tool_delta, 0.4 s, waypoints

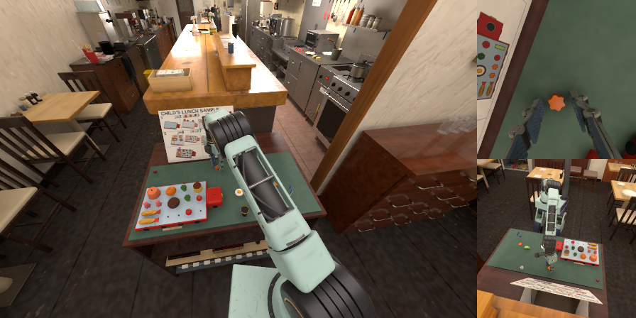R -121 669 611, 1 100 0, 74 -1 -67, 46. Base. Camera 707, 0 71 70, 100 0 0

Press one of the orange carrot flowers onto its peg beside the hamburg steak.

R500500502500500500460 B500500500
